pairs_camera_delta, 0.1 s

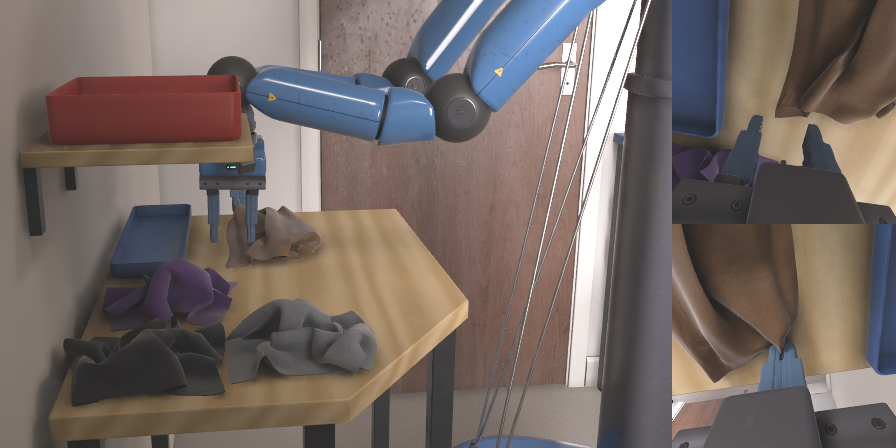R -176 -36 1532, 1 96 27, -99 4 -13, 2. L -155 12 1262, -4 95 32, 99 0 13, 43. Base. Camera 402, 0 -96 -27

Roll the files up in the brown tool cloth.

R: position x=+0 y=+0 z=+0 rotation rx=+0.0 ry=+0.0 rz=-0.1 grip=-2 | L: position x=+0 y=+0 z=+0 grip=-3 | base forward=+0 left=+0 turn_left=+0.0
